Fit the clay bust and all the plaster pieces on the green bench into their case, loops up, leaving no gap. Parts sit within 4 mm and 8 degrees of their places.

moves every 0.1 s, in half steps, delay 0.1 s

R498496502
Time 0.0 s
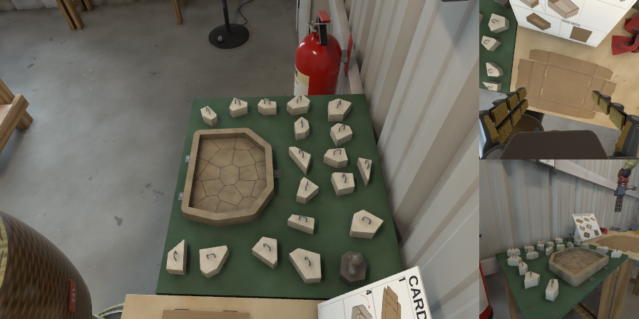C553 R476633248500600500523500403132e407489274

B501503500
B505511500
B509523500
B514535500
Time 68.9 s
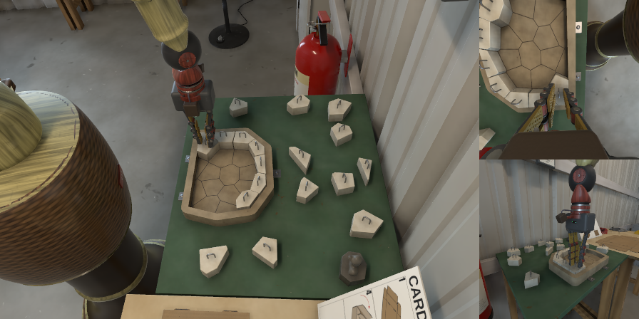C553 R460677406500600500400500507018e430509391

R524460490500498500500
R556472483
R587486476498496500500
R613496470498494498500
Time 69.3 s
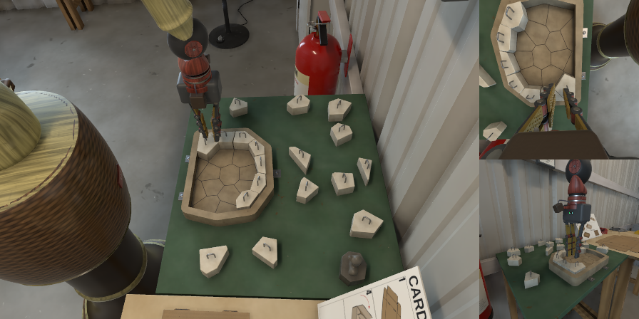C553 R468672404500600500400500506018e429506389

R625498466500494496500
R629498465500494496500
R627496465498494496500
R627496465498494496500
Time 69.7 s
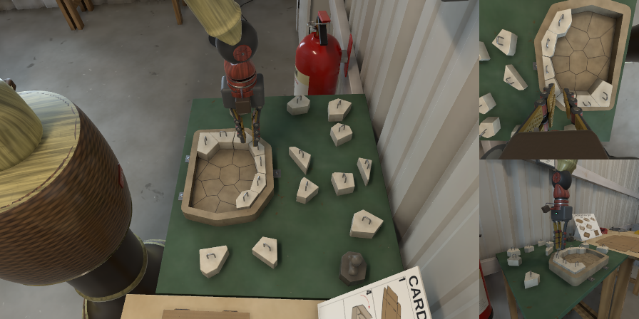C553 R493672398501600500400501502018e439512384

R627496467498494494500
R627496467500494494500
R629496465500494494500
R629496465500494496500
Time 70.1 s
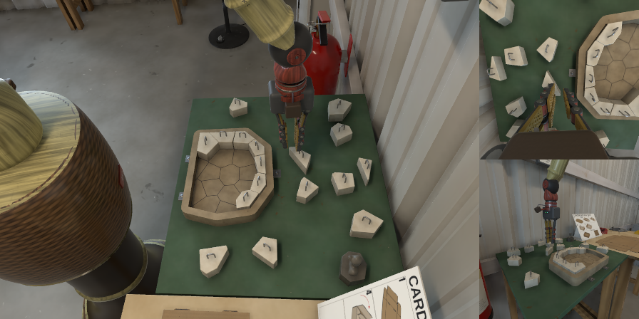C553 R519672392503600500400503497018e450520380

R627496465498494496500
R625496466498494494500
R617498470498494494500
R599502474500494494500
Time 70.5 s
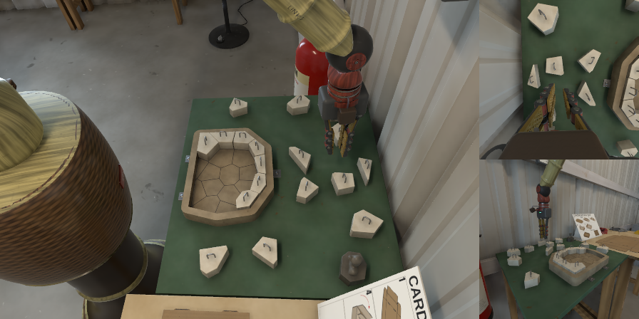C553 R546672385504600499400504493018e462532376

R578508478500496496500
R552514485500496496500
R530516493
R512510498
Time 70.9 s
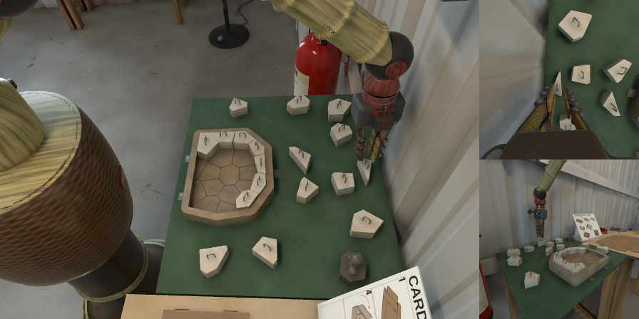C553 R561675381506600500401506490018e470546373

R502504500
hold
hold
hold
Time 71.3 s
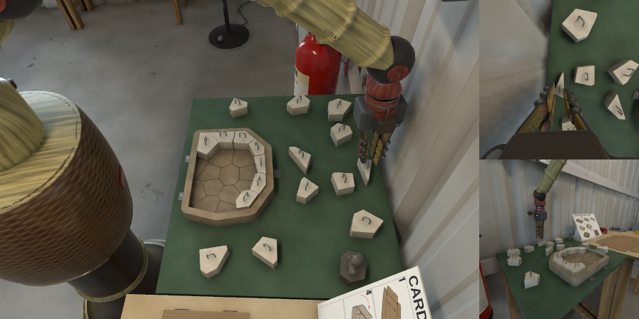C553 R562676381507600500401507490018e470547373

hold
hold
R496496500
R494496502
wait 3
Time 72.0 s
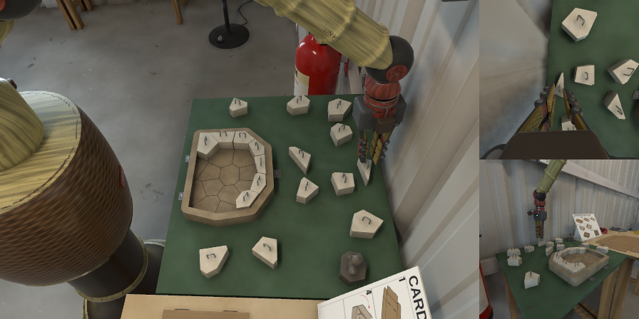C553 R562676382507600500401507490018e470547373

R498512498
R498526498500498500482
R496532498
R498520500
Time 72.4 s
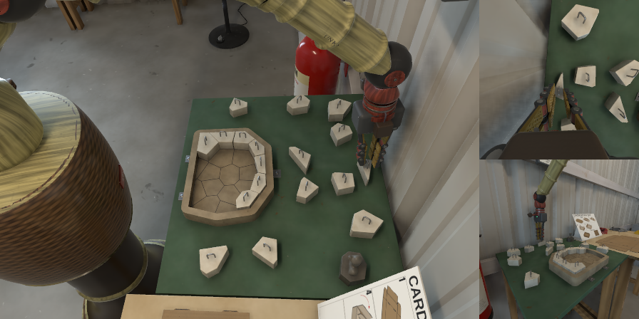C553 R562681381506600500401506489017e471550373

R496508500
hold
hold
hold
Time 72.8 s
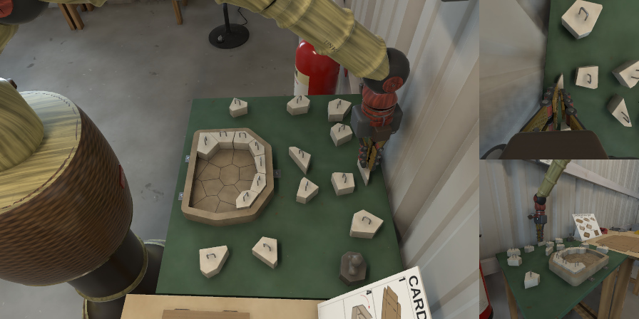C553 R561682381507600500401507489003e471551373

hold
hold
hold
R496476500
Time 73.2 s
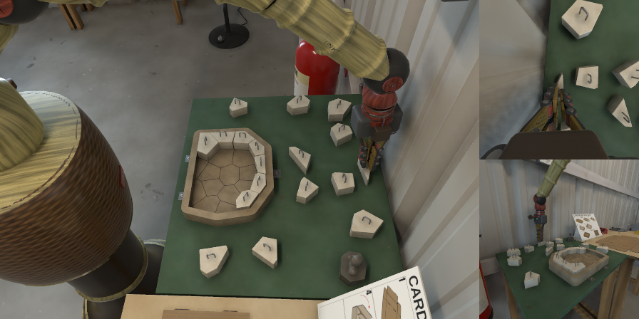C553 R562682381507600500401506489003e471551373

R490452500
R468424501500502500500
R436414505500504502500
R402424510500506502500
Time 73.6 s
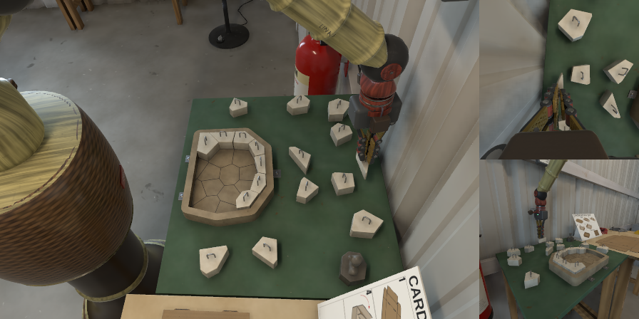C553 R556671382507600500401507490003e466538373

R376446514500506504500
R360472515500506506500
R358488515500506506500
R356498515500506506500
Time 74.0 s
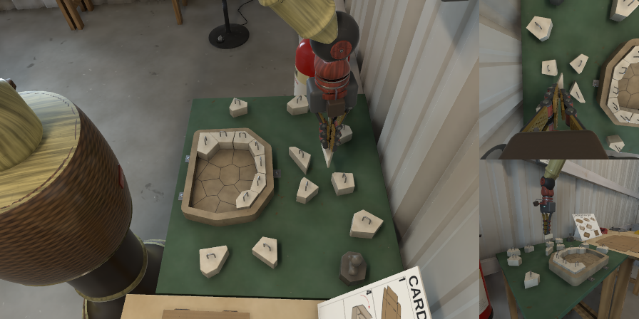C553 R529663384506600499400506494003e452519375

R356500513500506506500
R356498515500506506500
R354498513500506506500
R356496513500506506500
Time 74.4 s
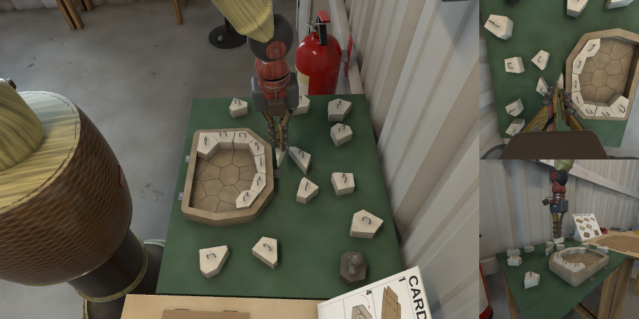C553 R501664387504600499400504499003e439509377

R356498513500508506500
R358498513500508504500
R364500513500506504500
R380508510502506504500
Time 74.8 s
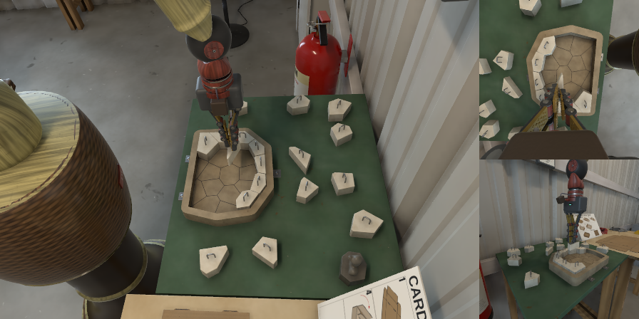C553 R476664389502600498400502503003e429503378

R400520508502506506500
R432528505
R458530501500504502500
R480522500
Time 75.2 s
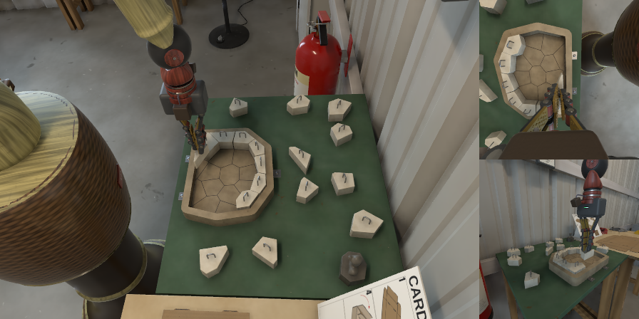C553 R457669391500600498400500507003e423502381

R490512498
hold
hold
R498496498
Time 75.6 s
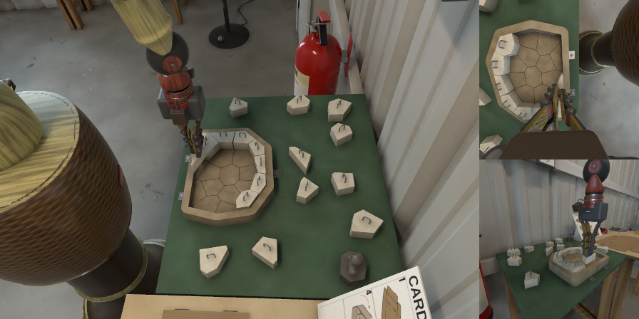C553 R456671391500600498400500507003e424503382

hold
hold
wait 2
R500498496
hold
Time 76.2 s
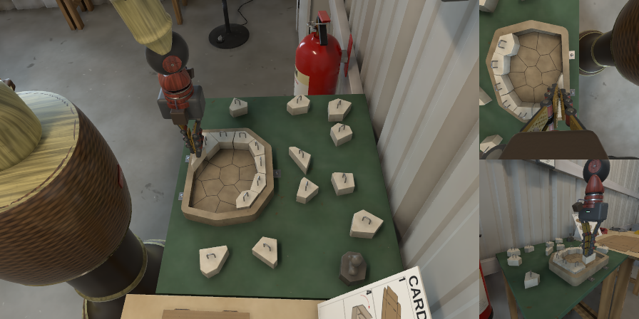C553 R456671391500600498400500507003e424503382

hold
hold
R498496498
R498496498502498502500
R498496500502498504500
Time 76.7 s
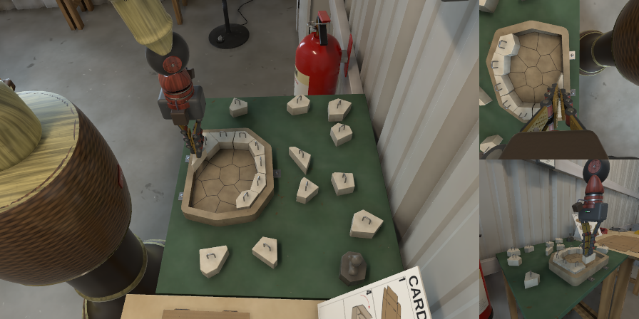C553 R457671391500600498400500507003e424503382

R500502498
R500506498
R498510498
R498510498
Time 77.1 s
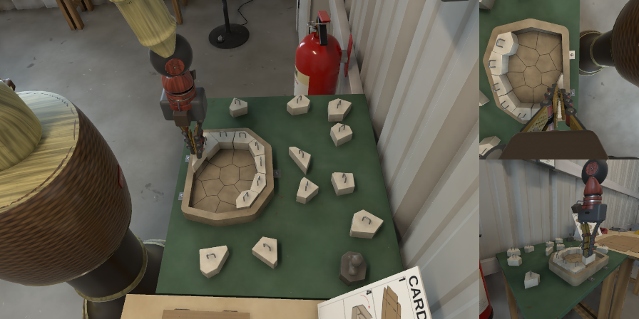C553 R457673391498600499400498507003e426504382

R498510498
R498508498
R498508498
R498508498
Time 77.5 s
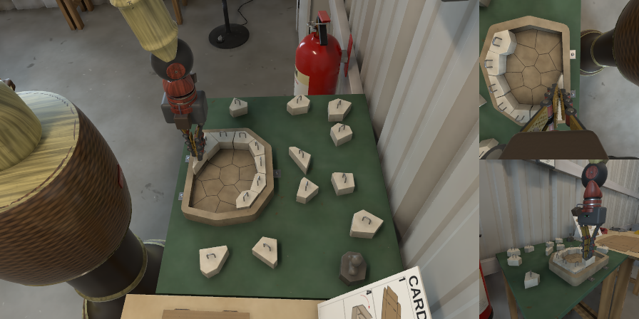C553 R457675391498600499400498507003e428506382

R496510498
R496510498
R494510498
R496508498
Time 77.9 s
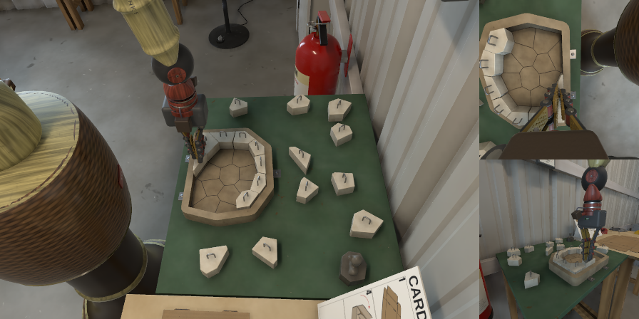C553 R456678391498600499400498507003e430508383

R498506498
R498506500
R498506500
R498506498
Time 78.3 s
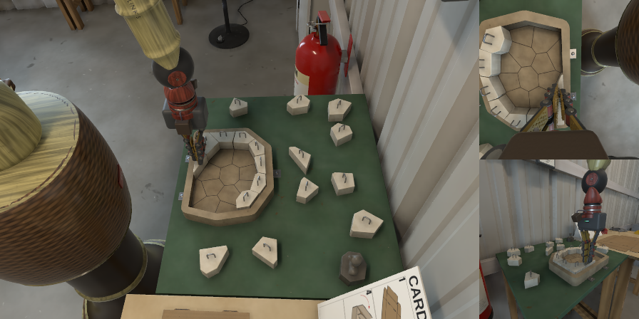C553 R456680391498600499400498507003e431510384

hold
R498496498
hold
hold
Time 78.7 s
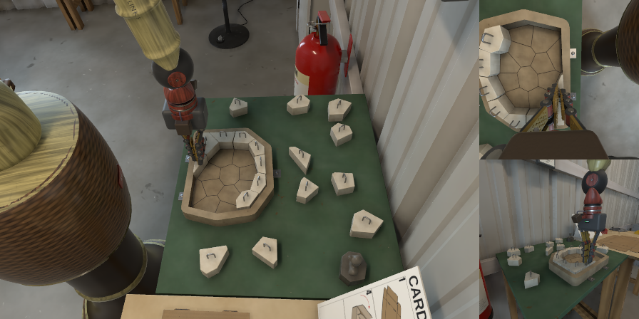C553 R456680391498600499400498507003e431510383

hold
hold
hold
R498498496500500500512
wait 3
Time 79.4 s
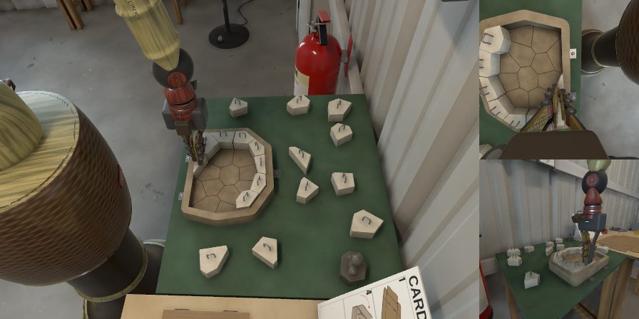C553 R456680391498600499400498507003e431510383

hold
hold
hold
hold
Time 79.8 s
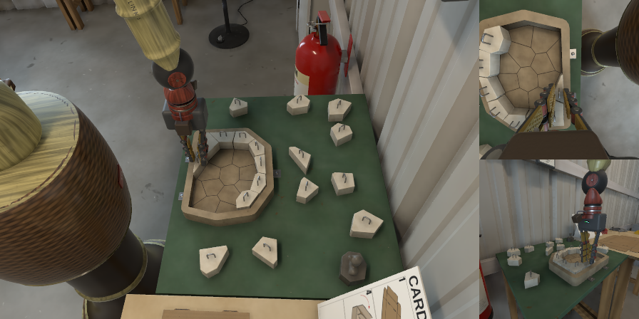C553 R456680391498600499400498507018e431510383

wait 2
R500482498
R502466498
R512458498500498500500
R526462499500494500500
R560476497502486500500
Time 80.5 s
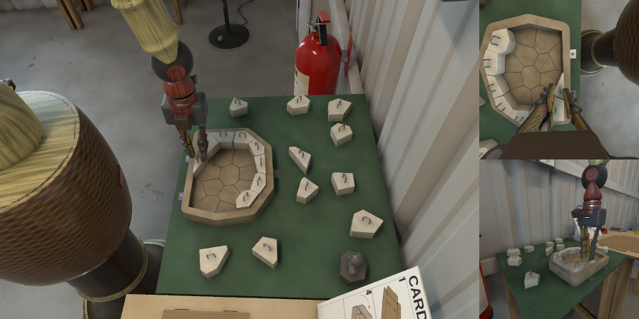C553 R457674391498600499400498506018e427505382

R596488498502480500500
R622498498500474500500
R634498499500472500500
R634498499500472498500
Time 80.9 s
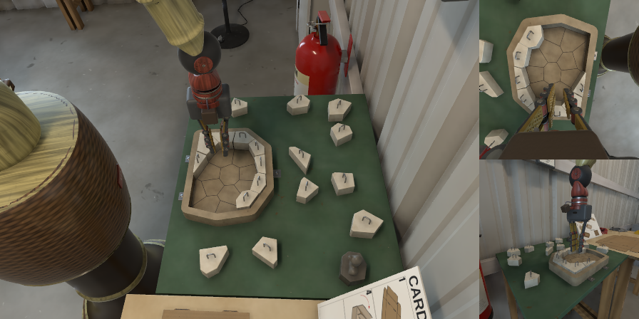C553 R478672392498600499400498490018e436510381

R634496497500472498500
R630496499500470496500
R626496499502470496500
R608502498502472496500
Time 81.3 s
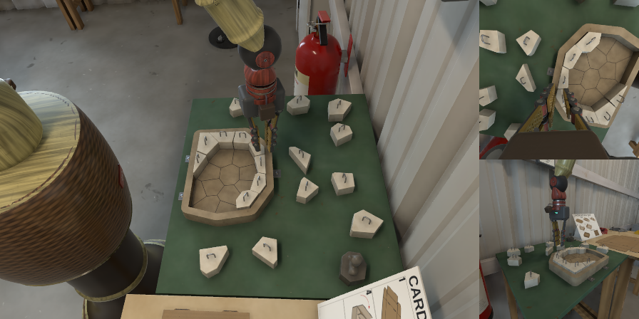C553 R505672392498600499404498470018e448519380

R588508498500474498500
R558514497500480498500
R534516499500486498500
R512512498
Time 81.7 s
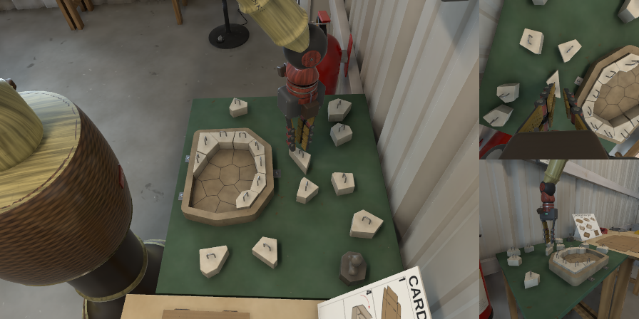C553 R522675392498600500411498455018e455526380

R502506500
hold
hold
hold
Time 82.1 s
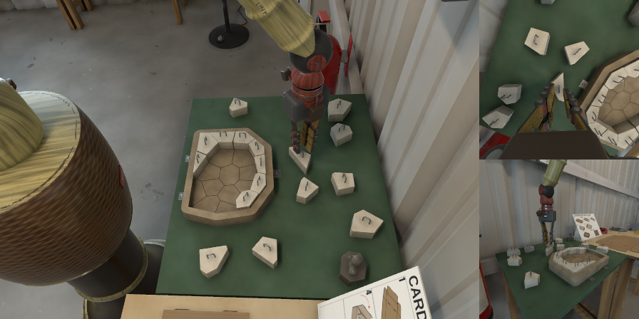C553 R523676392499600500411499454018e456527380

R498512498
R498526498500500498482
R496530498
R498522498
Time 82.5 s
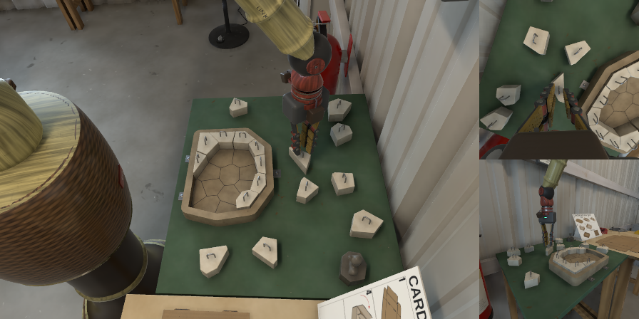C553 R523679392499600500411499454018e457529380

R498510498
hold
hold
hold
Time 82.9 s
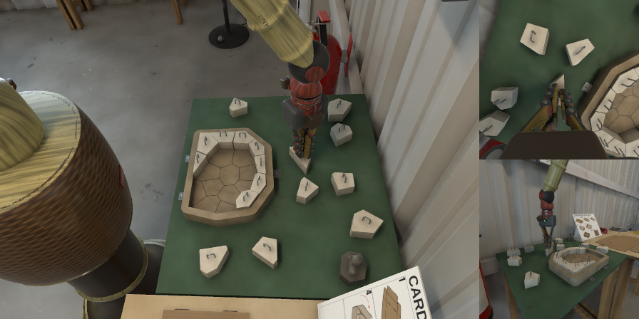C553 R523682392500600500411500454003e458531380

hold
hold
hold
R498478498
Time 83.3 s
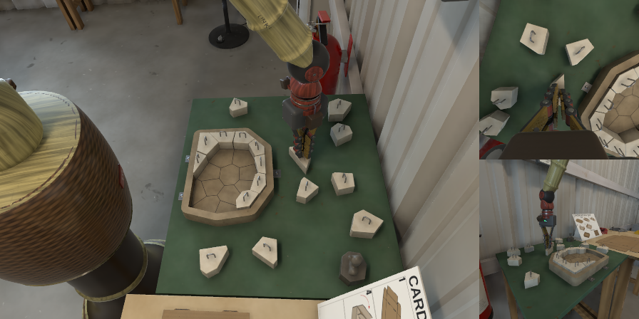C553 R523682392500600500411500454003e458531380

R492458498
R474430491500506500500
R446420483500512502500
R415424472500518500500
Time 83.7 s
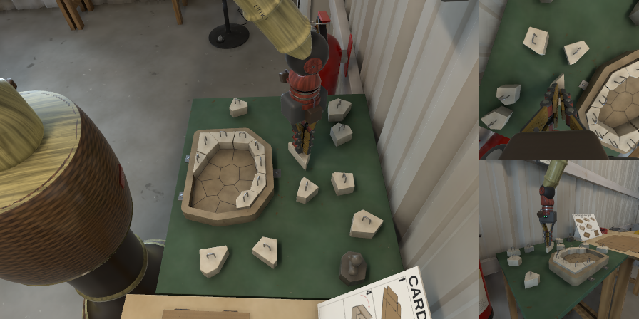C553 R520674392500600500410500456003e451521379

R389442464500522502500
R375468460500526502500
R373486459500528502500
R369500457500528504500
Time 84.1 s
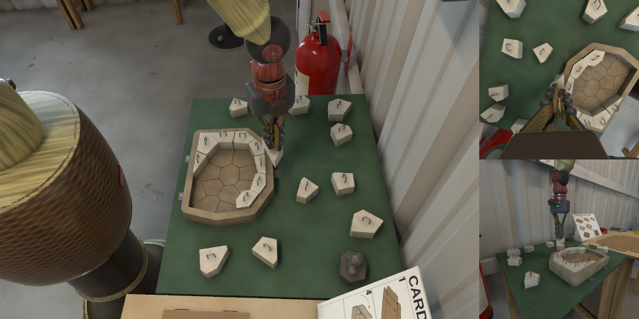C553 R501664385501600500405501468003e440510375

R371500457500528504500
R373498459500526502500
R377498462500526502500
R393508466500526502500
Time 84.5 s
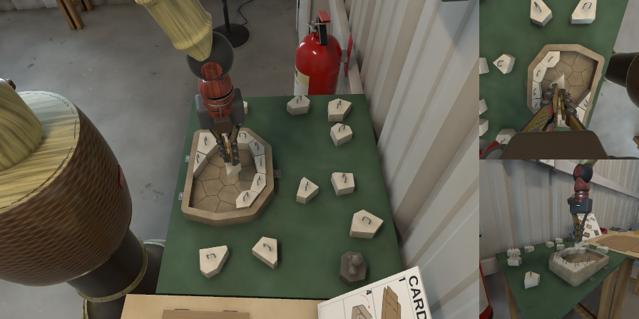C553 R476664377500600500401500487003e428502371

R415520472500524502500
R444528483500518502500
R466528489500512502500
R486518496500506500500
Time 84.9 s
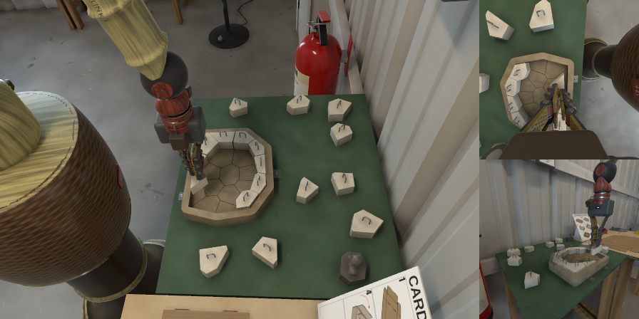C553 R457669371499600501400499504003e424502368

R492508498
R496500498
hold
hold
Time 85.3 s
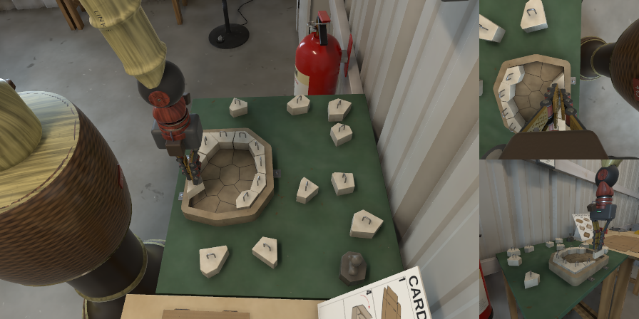C553 R456671371500600500400500506003e425503368

hold
R500502498
R498508498
R498518498
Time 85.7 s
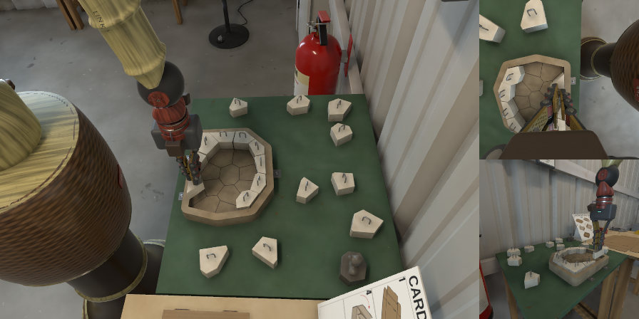C553 R456671371500600500400500506003e425503368

R498524498
R496526500
R494524500
R494518500
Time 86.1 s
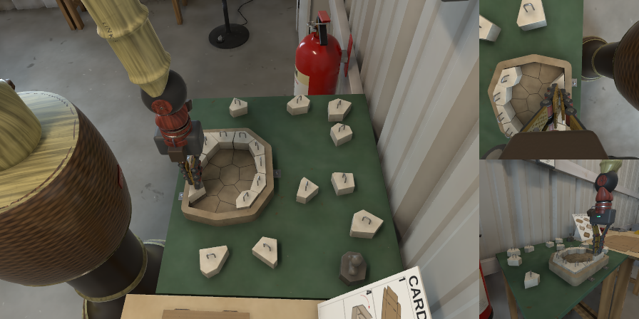C553 R456677371499600500400499506003e430508368

R494514500500500500512
hold
hold
hold
